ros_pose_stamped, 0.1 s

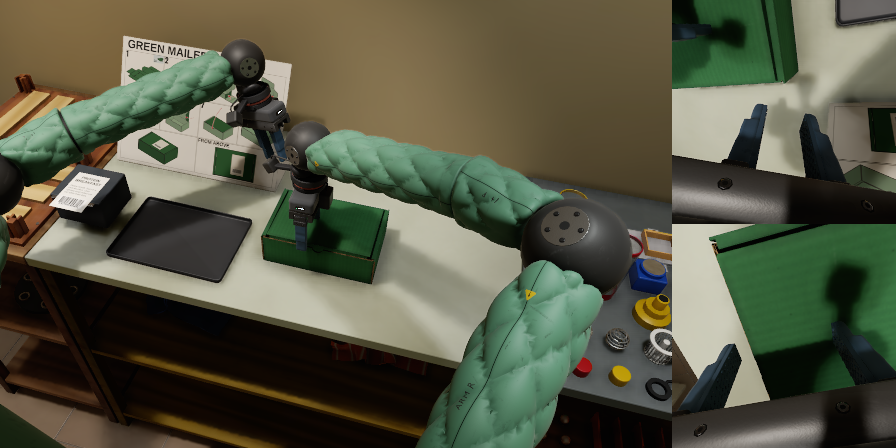R 788 11 92, -1 0 -100, 100 4 -1, 85. L 920 133 156, -5 -31 -95, 33 89 -31, 32. Base. Camera 44 -240 896, 68 18 -71, 29 -96 4
right_pose: {position: {x: 0.7885, y: 0.0113, z: 0.0922}, orientation: {x: -0.693, y: -0.721, z: 0.005, w: 0.003}}
right_gripper: {position: 0.0845}
left_pose: {position: {x: 0.9205, y: 0.1328, z: 0.1563}, orientation: {x: 0.167, y: 0.973, z: -0.159, w: 0.004}}
left_gripper: {position: 0.0320}
base: {forward: 0.0000, left: 0.0000, turn_left: 0.000}

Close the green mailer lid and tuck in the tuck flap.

right_pose: {position: {x: 0.7864, y: 0.0111, z: 0.0854}, orientation: {x: -0.692, y: -0.721, z: 0.018, w: 0.015}}
right_gripper: {position: 0.0844}
left_pose: {position: {x: 0.8855, y: 0.1819, z: 0.1760}, orientation: {x: 0.233, y: 0.967, z: -0.088, w: 0.055}}
base: {forward: 0.0001, left: -0.0001, turn_left: 0.000}
